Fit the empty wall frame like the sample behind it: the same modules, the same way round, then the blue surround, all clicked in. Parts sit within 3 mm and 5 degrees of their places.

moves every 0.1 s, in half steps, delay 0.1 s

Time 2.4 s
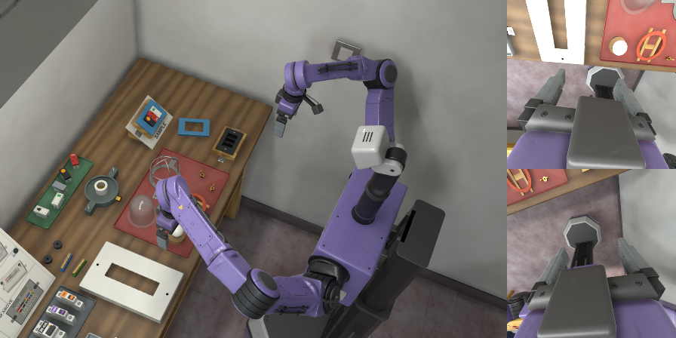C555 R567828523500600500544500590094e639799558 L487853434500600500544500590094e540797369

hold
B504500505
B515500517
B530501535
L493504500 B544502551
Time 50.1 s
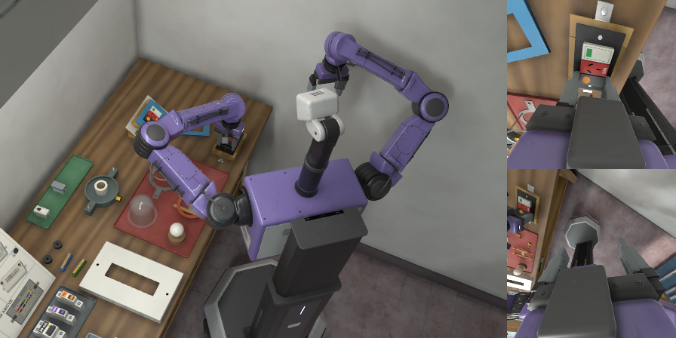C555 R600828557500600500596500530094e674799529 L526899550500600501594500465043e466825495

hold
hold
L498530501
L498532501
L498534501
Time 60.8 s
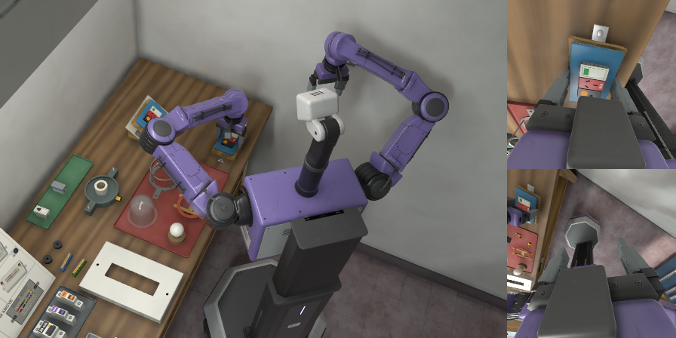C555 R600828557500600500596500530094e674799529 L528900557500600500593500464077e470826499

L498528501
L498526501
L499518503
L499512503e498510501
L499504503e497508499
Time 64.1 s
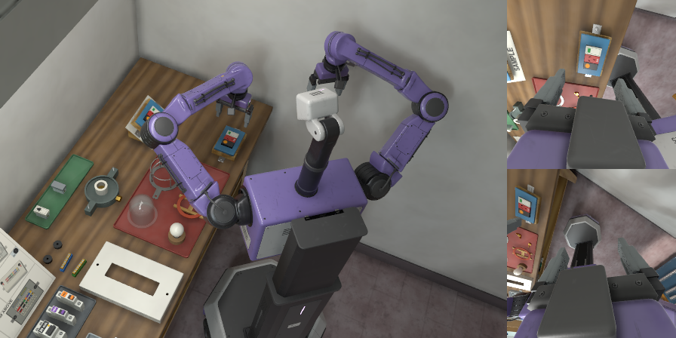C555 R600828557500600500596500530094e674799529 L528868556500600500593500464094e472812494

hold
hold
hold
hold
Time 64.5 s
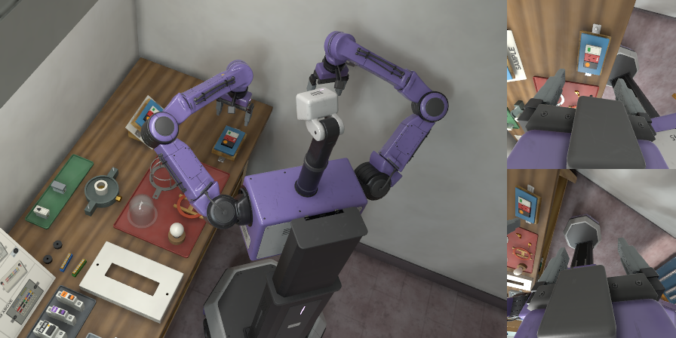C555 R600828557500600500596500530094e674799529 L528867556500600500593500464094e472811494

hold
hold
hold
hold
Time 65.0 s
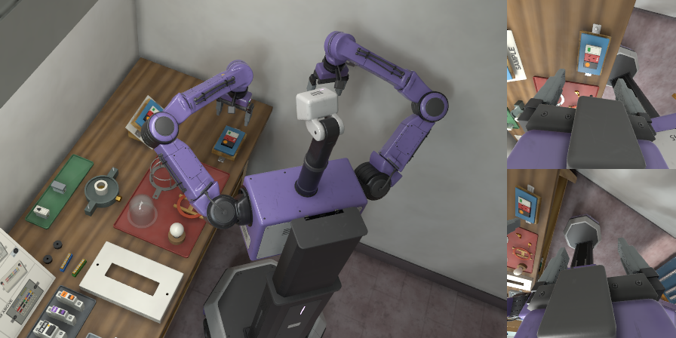C555 R600828557500600500596500530094e674799529 L528867556500600500593500464094e472811494

done
